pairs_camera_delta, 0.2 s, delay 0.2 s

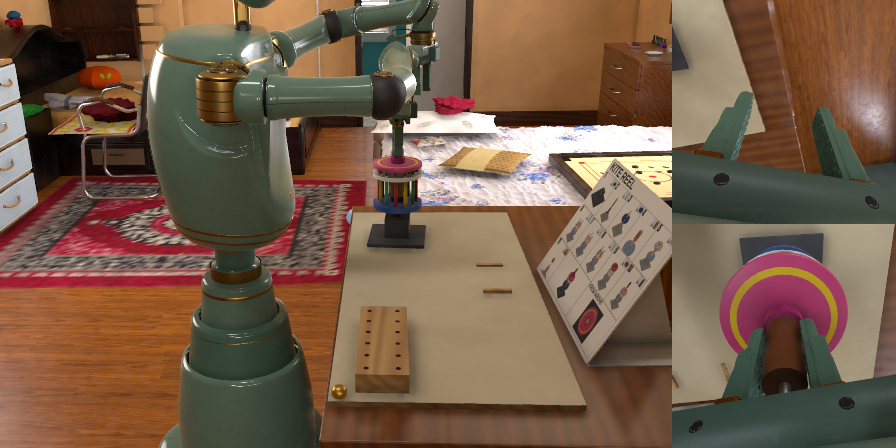R 149 -182 1854, 2 93 36, -3 -36 93, 28. L 235 -370 2097, 3 93 35, 49 -32 81, 52. Base. Camera 730, -3 -94 -35

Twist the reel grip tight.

R: position x=+0 y=+0 z=-1 rotation rx=+0.7 ry=+47.6 rz=+17.7 grip=-28 | L: position x=+0 y=+0 z=+0
